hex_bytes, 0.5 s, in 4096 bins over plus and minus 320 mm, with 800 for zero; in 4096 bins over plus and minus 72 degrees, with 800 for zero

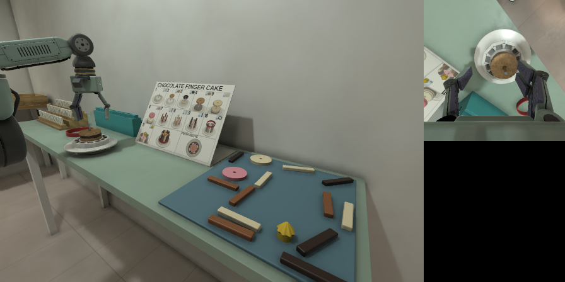R -450 155 736, 0 100 0, -99 0 -17, 87. Base. Camera 295, 1 32 95, 100 -2 0

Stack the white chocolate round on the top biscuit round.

9A852085280080080044F800800800
